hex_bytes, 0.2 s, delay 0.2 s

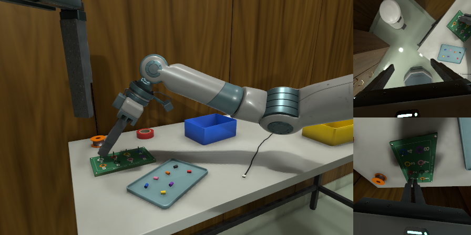R -202 254 562, -57 82 -8, 15 0 -99, 6. L -147 68 222, 0 100 0, 31 0 95, 128. Camera 287, -1 28 96, 100 2 0

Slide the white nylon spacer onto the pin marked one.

80280180A800800800F6C800800800800800800000
